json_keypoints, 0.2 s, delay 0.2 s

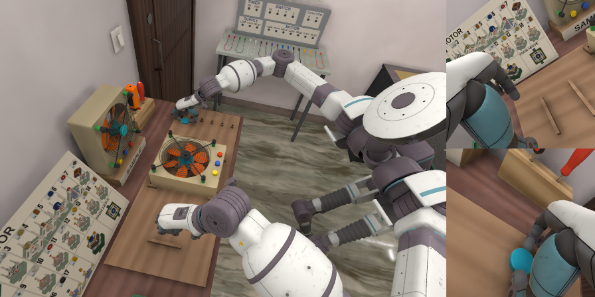R 800 -503 834, -1 0 -100, 94 -35 0, 20, tips 25 30 133, 25 86 135, 9 54 81. L 862 163 1017, 0 1 -100, -94 35 0, 45, tips 22 -13 152, 22 -103 153, 9 -54 92. Base. Camera 860 443 1697, -20 -64 -74, -98 17 11
{"right": {"points": [800.2, -503.1, 953.8, 780.9, -496.4, 833.9, 818.2, -510.4, 833.8], "thumb": [24.5, 29.9, 132.9], "index": [25.3, 85.9, 134.7], "middle": [8.8, 54.4, 80.7]}, "left": {"points": [862.3, 162.6, 1136.9, 831.9, 174.5, 1017.0, 892.9, 151.9, 1016.9], "thumb": [21.8, -13.0, 152.0], "index": [21.9, -102.9, 152.9], "middle": [8.9, -54.0, 92.4]}, "base": [0.0, 0.0, 0.000]}

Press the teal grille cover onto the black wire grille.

{"right": {"points": [802.4, -473.2, 1015.6, 790.1, -469.2, 895.6, 813.7, -478.1, 895.6], "thumb": [24.7, 37.2, 131.1], "index": [26.3, 78.2, 132.5], "middle": [8.8, 55.4, 78.1]}, "left": {"points": [862.5, 162.7, 1136.7, 832.1, 174.6, 1016.7, 893.0, 152.0, 1016.7], "thumb": [21.6, -13.3, 151.1], "index": [21.9, -103.1, 152.9], "middle": [8.9, -54.0, 92.1]}}
